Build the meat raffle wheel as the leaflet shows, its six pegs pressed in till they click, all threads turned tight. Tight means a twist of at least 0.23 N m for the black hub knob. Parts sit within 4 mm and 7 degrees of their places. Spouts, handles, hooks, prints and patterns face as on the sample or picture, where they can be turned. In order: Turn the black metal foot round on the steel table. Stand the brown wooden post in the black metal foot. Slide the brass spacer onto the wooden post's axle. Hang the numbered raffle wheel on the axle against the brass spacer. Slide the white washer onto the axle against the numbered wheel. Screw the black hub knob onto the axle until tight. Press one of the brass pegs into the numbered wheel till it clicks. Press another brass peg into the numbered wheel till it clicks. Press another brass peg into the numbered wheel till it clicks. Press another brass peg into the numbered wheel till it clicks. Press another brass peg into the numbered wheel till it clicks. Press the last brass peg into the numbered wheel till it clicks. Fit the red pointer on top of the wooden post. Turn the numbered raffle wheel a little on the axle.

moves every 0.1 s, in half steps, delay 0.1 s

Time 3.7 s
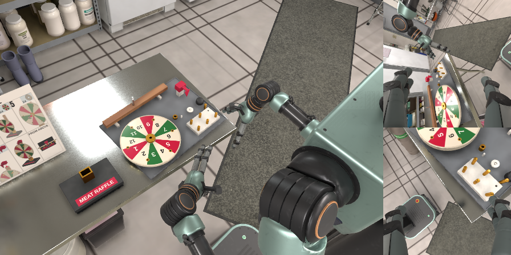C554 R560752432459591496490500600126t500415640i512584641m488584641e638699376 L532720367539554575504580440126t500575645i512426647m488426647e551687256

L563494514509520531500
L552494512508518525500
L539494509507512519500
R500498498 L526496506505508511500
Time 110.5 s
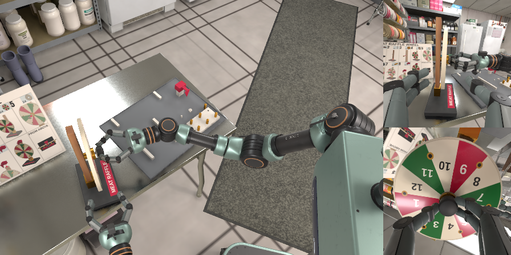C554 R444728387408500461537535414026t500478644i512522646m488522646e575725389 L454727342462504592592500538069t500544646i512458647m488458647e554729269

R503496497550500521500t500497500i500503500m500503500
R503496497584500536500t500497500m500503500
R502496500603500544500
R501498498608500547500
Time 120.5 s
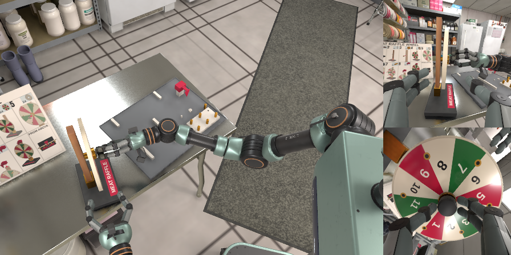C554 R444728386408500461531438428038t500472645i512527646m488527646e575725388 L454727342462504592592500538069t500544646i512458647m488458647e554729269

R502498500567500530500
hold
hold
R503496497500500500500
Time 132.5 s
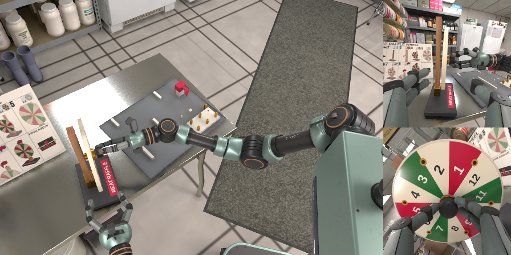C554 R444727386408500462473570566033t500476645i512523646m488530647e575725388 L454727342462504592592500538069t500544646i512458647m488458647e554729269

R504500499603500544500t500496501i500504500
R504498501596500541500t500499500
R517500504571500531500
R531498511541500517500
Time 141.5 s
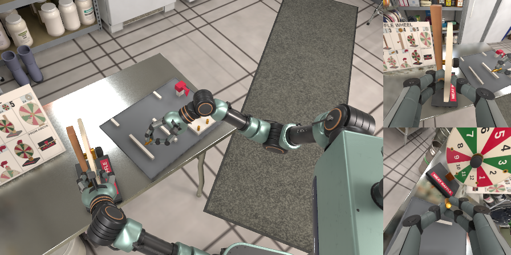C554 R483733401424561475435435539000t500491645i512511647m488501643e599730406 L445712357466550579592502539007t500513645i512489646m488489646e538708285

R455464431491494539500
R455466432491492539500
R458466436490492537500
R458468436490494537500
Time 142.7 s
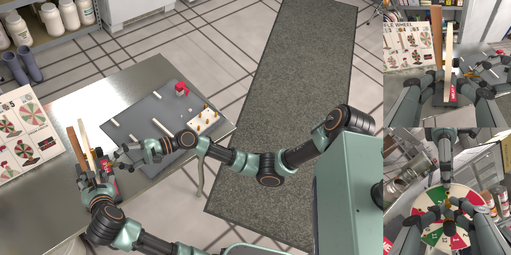C554 R458717370408500462480414547000t500491645i512511647m488501643e589735377 L445712357466550579592502538007t500513645i512489646m488489646e537708286

R495498495
R497498497
R499498496
R500498498
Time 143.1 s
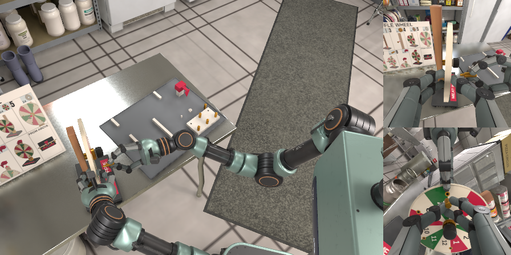C554 R457717370408500462480414546000t500491645i512511647m488501643e587734376 L445712357466550579592502538007t500513645i512489646m488489646e537708286

hold
R502496500500500502500t500509496i500484493
hold
hold
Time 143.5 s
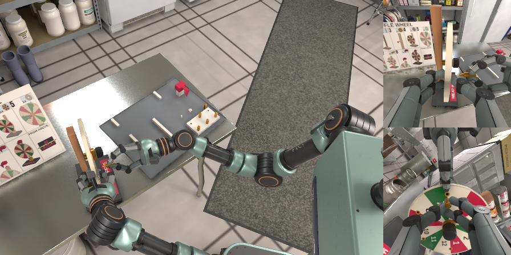C554 R457717370408500462481414546000t500491645i512511647m488501643e587734376 L445712357466550579592502538007t500513645i512489646m488489646e537708286

R501498498t500511495i500482492m500496498 Lt500485493i500512495m500511495
R501498496499500502500t500517491i500477488m500491495 Lt500479490i500516493m500516493
R499496494499500504500t500518491 Lt500478489i500517492m500517492
R496496493497500507500m500491496
R494496491497500507500t500518491i500477488
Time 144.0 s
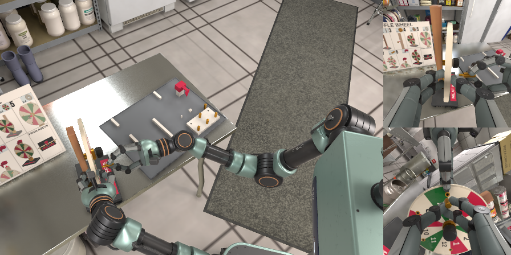C554 R456717369408498462482414547000t500491644i512511647m488498642e587734375 L445712357466550579592502538006t500513645i512489646m488489646e537708286

R492498492497500507500
R492496492497500505500
R494496493499500504500
R494496493
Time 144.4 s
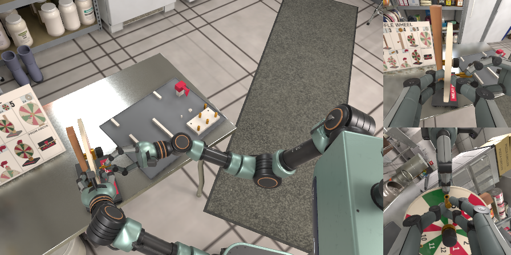C554 R454717368408494462486414548000t500492644i512511647m488498643e586733374 L445712357466550579592502539006t500513645i512489646m488489646e537708286

R495498495
R495498495
R495496495
R495496495 L504498499
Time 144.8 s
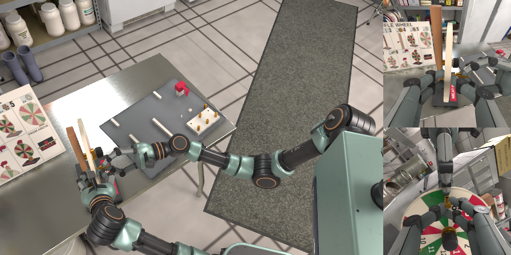C554 R453717367408493462487413548000t500492644i512511647m488498643e584733374 L445712357466550579592502539006t500513645i512489646m488489646e537708286

R495498495
R497498495 L506498501
R497496495 L509496502
R495496495i500476488 L513496503
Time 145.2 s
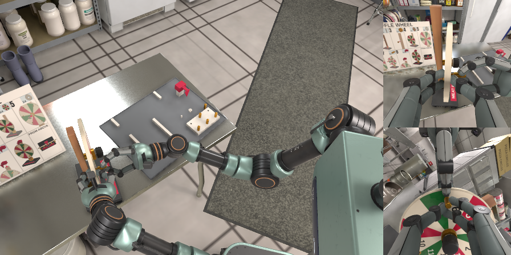C554 R451717366408493462487413548000t500492644i512511647m488498643e583732373 L445712357466550579592502539006t500512645i512489646m488489646e537708286

R493498496 L514498505
R495498495 L514498505i500519491
R494498493 L514498505
R492498494 Lt500482490i500521490m500520491
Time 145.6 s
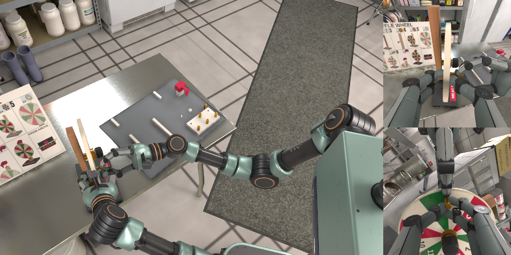C554 R451717366408493462487414548000t500492644i512511647m488498643e582732373 L446712357465550579592502539006t500511644i512487647m488488647e538708286

hold
R495496495 L507498503
L504498499
L502498500
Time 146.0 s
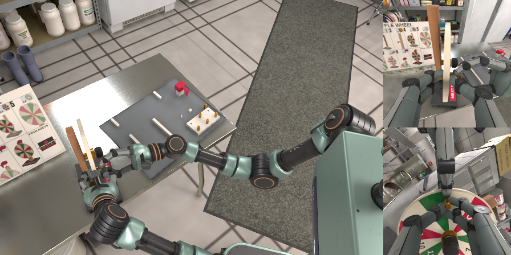C554 R450717366408492461487414548000t500492644i512511647m488498643e582732373 L447712357465550579592502539006t500510644i512487647m488487647e539709286

L502498500
hold
L504498499
hold
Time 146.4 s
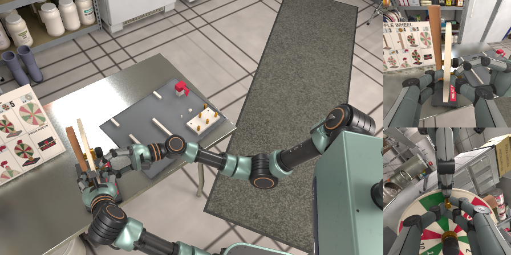C554 R450717365408493462487414548000t500492644i512511647m488498643e582731373 L446712357466550579592502539006t500511645i512488646m488488646e538708286

hold
R500494500496500499500t500514494i500479490m500496497 Lt500490495i500510496m500510496
R500492502491500496500t500511496i500482492m500498499 L504498499t500499500i500501500m500501500
R499486506486500493500t500509496i500483492m500499499 L503498497501500498500t500501500i500499500m500498500
R496480509479500491500t500508497i500484493m500500499 L501498496t500502500i500497500m500497500
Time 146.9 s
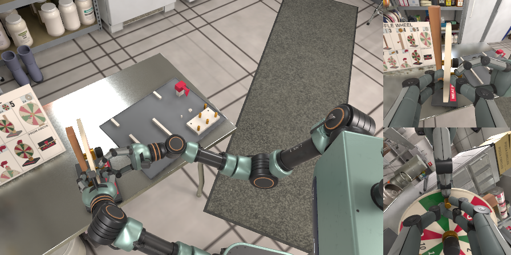C554 R450716366408493462485416552000t500491645i512511647m488498643e582731373 L446712357466550580592502539008t500513645i512487647m488487647e538708286

R495474514473502488500t500508497i500485493m500501500 L501500494t500503500i500497500m500497500
R495476515468502487500t500507498i500486494 Lt500505500i500496500m500496500
R496476517466500485500m500501501
R494476518466500485500t500507497i500487494 L501496498t500503500
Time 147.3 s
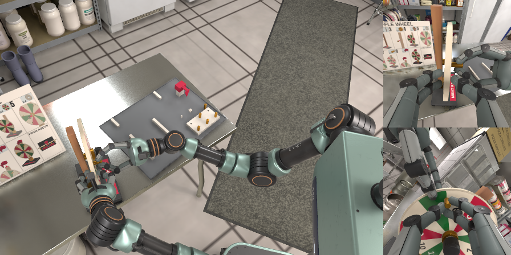C554 R448712369407493464479429567000t500490646i512511647m488500643e580731374 L445712356466550580592501539016t500517645i512483647m488483647e537708285

R492476520466500485500
R493480522466500485500t500506497 Lt500501501
R493482522466500485500i500487495
R493484522466500485500 Lt500501500
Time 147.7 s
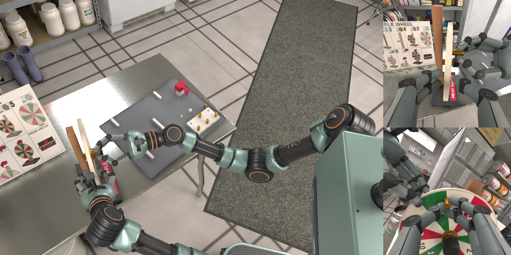C554 R447708373407494465472450582000t500490645i512511647m488500644e578729377 L445712356466550580592500539020t500519646i512482647m488482647e537708285

R491486523466500485500
R489486525466500485500
R490488527466500485500
R491492525466500485500
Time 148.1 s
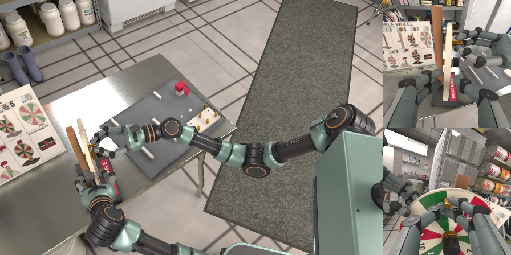C554 R444706378406495466469475591000t500490645i512510647m488500644e576727381 L445712356466550580592501539021t500520645i512482647m488482647e537708285

R493494522470500486500
R494494518477500489500
R495496514482502492500
R498496509488502495500
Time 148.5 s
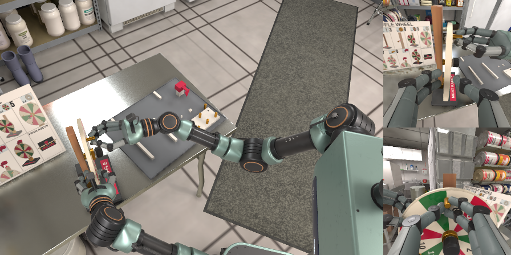C554 R443705383406496467467494594000t500490645i512510647m488500644e574725385 L445712356466550580592501539021t500520645i512482647m488482647e537708285

R500496502495500497500
R502498500
hold
hold
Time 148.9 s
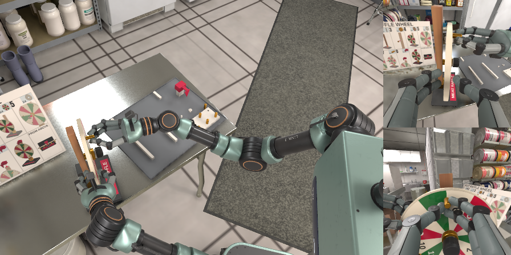C554 R442705384406497467467500595000t500490645i512510647m488500644e573725385 L445712356466550580592501539021t500520645i512482647m488482647e537708285

R504498499t500503499i500494497 Lt500495500i500506500m500506500
Rt500501500i500499500 L502498500502500500500
R506498499t500499500i500501500m500502500 Lt500495500i500506500m500506500
R508498500t500497500i500502500m500503500 L501500498t500495500i500506500m500506500
R515498503t500496499i500503499m500505500 Lt500495500i500506500m500506500
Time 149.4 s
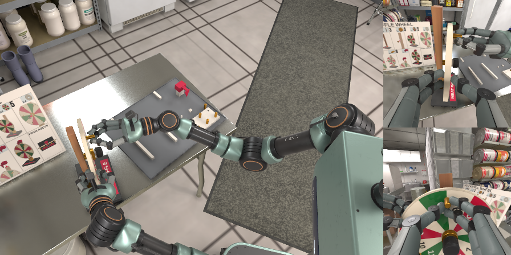C554 R442705384405497467467500595000t500489646i512512648m488501644e574725386 L445712356466550580592500539011t500515645i512487647m488487647e537708285

R524498507t500492499i500507499m500512501 Lt500499499i500502499m500502499
R537504516503498495500t500492500i500508499m500514502 Lt500494497i500504497m500505497
R547512524508496490500i500505500m500513502 L502500500502502500500t500489495i500508496m500508496
R555518534512494483500t500498500m500508502 Lt500486494i500510496m500510496
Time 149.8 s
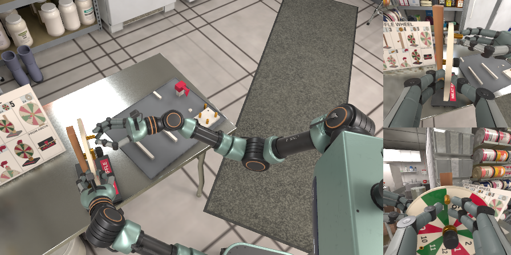C554 R447706386406499467467500594015t500482645i512518647m488511644e577727387 L445713356466550580592500539009t500515646i512489647m488489647e537708285

R561526539517492477500
R563530541519490475500m500502501 L501498498500500502500m500510496
R563534543520490473500
R564534545520490473500m500501500
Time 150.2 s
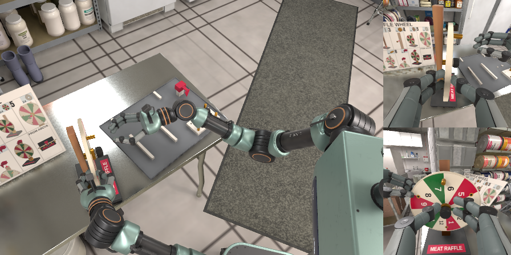C554 R458711393408516463462495592022t500480645i512520647m488518646e585728398 L445713356467549581593500538007t500513645i512489647m488489647e537708285

R562534543522490472500
R562536543522490472500
R562534543520490473500
R562534545520490471500
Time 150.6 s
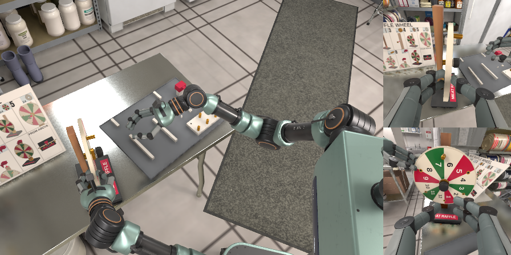C554 R471720402417539461454490588022t500480645i512520647m488519646e593726409 L445713356467549581593500538007t500513645i512489647m488489647e537708284

R563534543522488470500
R563534543522488470500
R562536543522490472500
R562536543522490472500
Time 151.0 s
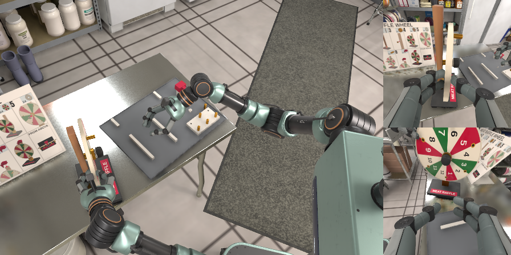C554 R483727411428558462446488584022t500480645i512520647m488519646e598722419 L445713356467549581593500538007t500513645i512489647m488489647e537708284

R561536541522490472500
R561534541520490471500
R561534541520490471500
R561536541522490472500
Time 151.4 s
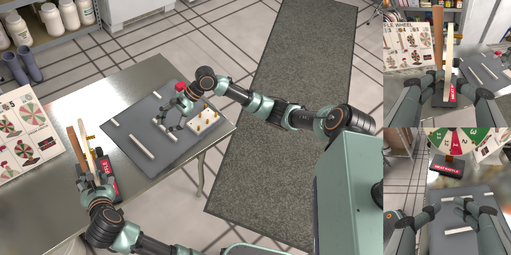C554 R495735420444576468438488578022t500480645i512520647m488519646e602718425 L445713356467549581592500538007t500513645i512489647m488489647e537708284

R561536541522490472500
R559536542522490472500
R559534542522490470500
R561536539520490473500
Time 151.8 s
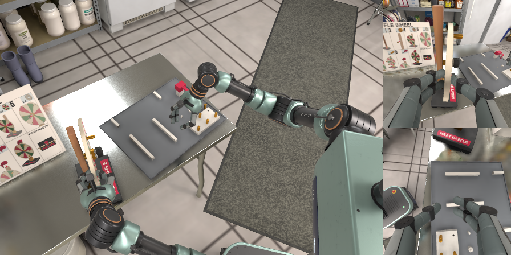C554 R508743429463590476431490571022t500480645i512520647m488519646e604717427 L445713356467549581592500538007t500513645i512489647m488489647e537708284

R561536541522490472500
R561538541522490472500
R558538538520490473500
R551542531517492475500
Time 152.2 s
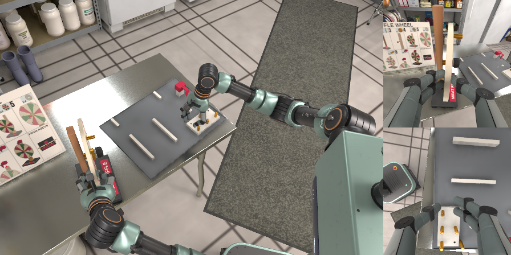C554 R523752439485598490424495564022t500480645i512520647m488519646e606717427 L445713356467549581592500538007t500513645i512489647m488489647e537708284

R538546524514494482500
R526550514509496488500
R514546507
R506536501503500497500
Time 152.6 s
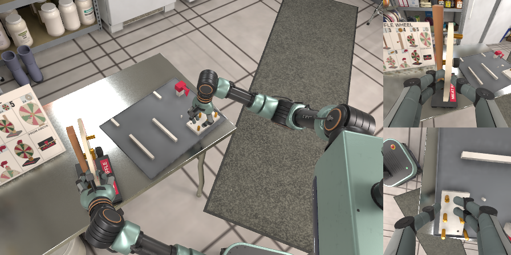C554 R531761444498600498420500561022t500480645i512520647m488519646e607719425 L445713356467549581592500538007t500513645i512489647m488489647e537708284

R501528498502500500500
R501516498
R501508498
R501502498
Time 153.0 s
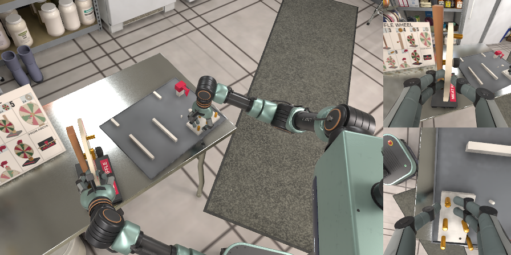C554 R532769445500600500420500560022t500480645i512520647m488519646e607721423 L445713356467549581592500538007t500513645i512489647m488489647e537708284

hold
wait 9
R500496498t500504500i500495500m500495500
hold
Rt500504500i500495500
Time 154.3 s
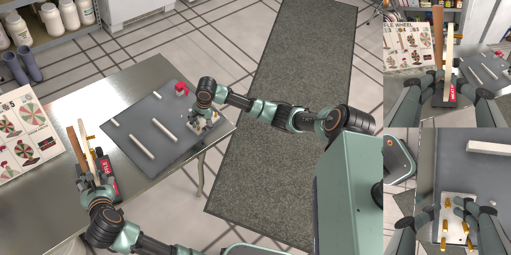C554 R531769445500600500420500560021t500480645i512519647m488518646e607722422 L445713356467549581592500538007t500513645i512489647m488489647e537708284

Rt500504500i500494500m500495500
Rt500504500i500495500m500495500
Rt500504500i500494500m500495500
Rt500504500i500494500m500495500
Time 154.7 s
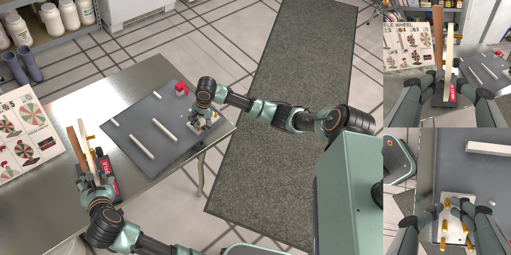C554 R531769445500600500420500560009t500486645i512512647m488512647e607722422 L445713356467549581592500538007t500513645i512489647m488489647e537708284

Rt500499500i500499499m500495500
Ri500500499m500495500
Rt500503499i500496498m500499499
Rt500509497i500492498m500497498
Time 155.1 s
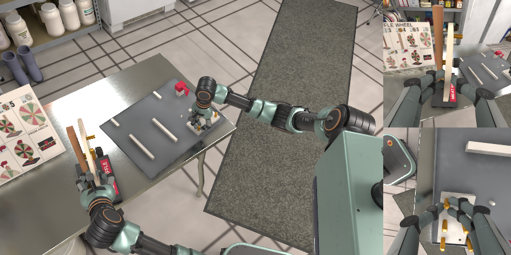C554 R531769445500600500420500560005t500486646i512511647m488507647e607722422 L445713356467549581592500538007t500513645i512489647m488489647e537708284

R501494498t500513495i500488496m500494496
R501488498t500512495i500487495m500493497
R501482498i500486494
R499472496500500502500
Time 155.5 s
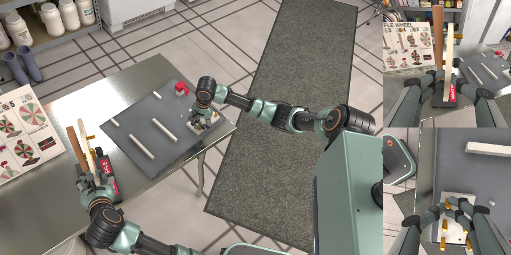C554 R531768445500600500420500560000t500490644i512511647m488502644e607721423 L445713356467549581592500538007t500513645i512489647m488489647e537708284

R496460493501498504500i500485494
R488454484500498510500
R477452473498496517500
R466458459495494524500
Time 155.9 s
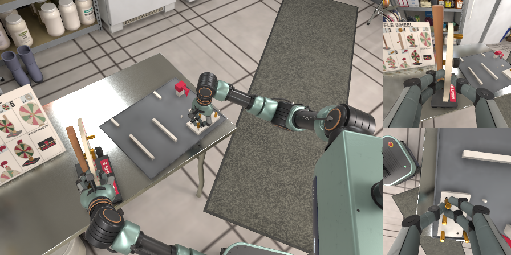C554 R530762444497600500420497560000t500490644i512510647m488500643e607720424 L445713356467549581592500538007t500513645i512489647m488489647e537708284

R457464448495492530500
R451468442496490534500
R446468439494490536500
R444468437495490538500
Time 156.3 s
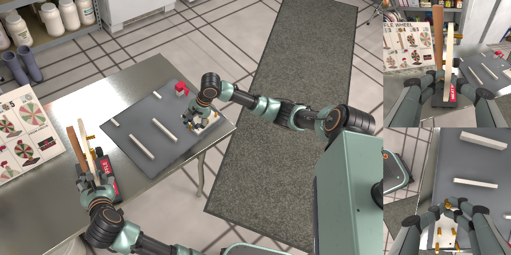C554 R521754434477597497419483555000t500490644i512510647m488500643e609720424 L445713356467549581592500538007t500513645i512489647m488489647e537708284

R444470437495490538500
R444470435495490538500
R444470435494490536500
R443470433495488538500
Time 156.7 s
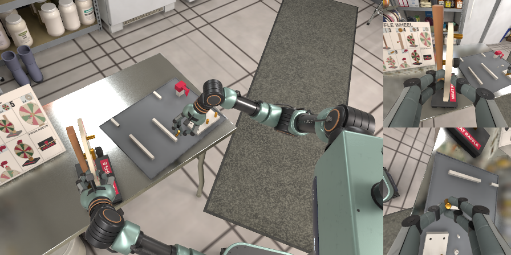C554 R508748422453588491422463551000t500490644i512510647m488500643e610724420 L445713356467549581592500538007t500513645i512489647m488489647e537708284

R444472435495488538500
R444470435495490538500
R444468437495490538500
R444468435495490538500
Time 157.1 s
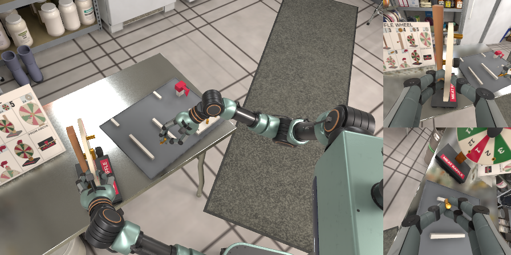C554 R495742409433572484430445546000t500490644i512510647m488500643e608730411 L445713356467549581592500538007t500513645i512489647m488489647e537708284

R445468433495490538500t500509496i500484493
R446466435495490538500
R448464436495490538500
R449464440494490536500 L504498499
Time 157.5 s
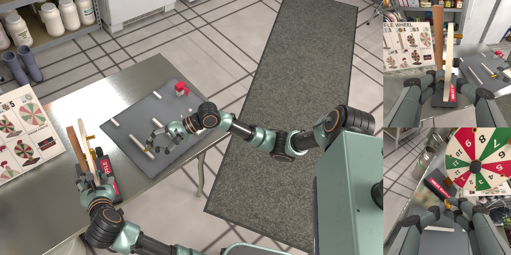C554 R483736396417551476444430544000t500490644i512510647m488500643e604735399 L445713356467549581592500538007t500513645i512489647m488489647e537708284

R451464440494490536500
R453462441494492536500
R455460441494492536500
R456458443494492534500
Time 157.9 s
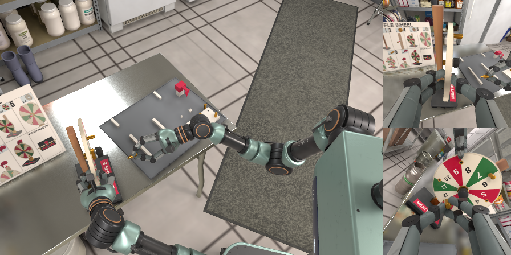C554 R472728383409528469460419544000t500490644i512510647m488500643e599737387 L445713356467549581592500538007t500513645i512489647m488489647e537708285

R457458447496494534500
R462464453497494530500
R467470463497496523500
R476482475497498513500
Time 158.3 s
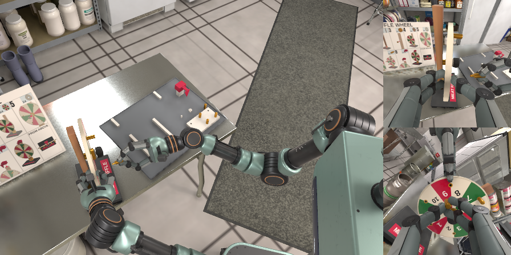C554 R462720373407505464478413545000t500490644i512510647m488500643e593736377 L445713356467549581592500538007t500513645i512489647m488489647e537708285

R482488484497498507500
R489494490
R493496496
R495498497t500508497i500484492
